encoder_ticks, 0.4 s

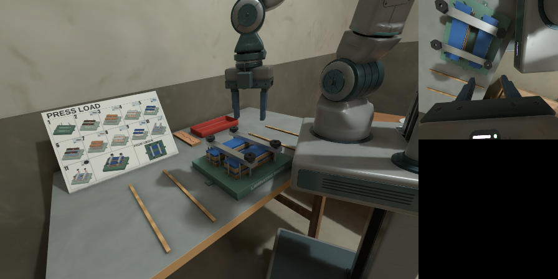R joints -136 18 -106 137 22 50 104, 288 184 239, 0 0 -100, -100 -1 0, 60. Torso joints 585. Base. Camera 139 666 404, 46 -78 -42, -88 -46 -10
502,2249,842,3610,2299,2616,3228,60,585,0,0,2048

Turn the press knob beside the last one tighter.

447,2254,781,3592,2283,2652,3241,60,585,0,0,2048
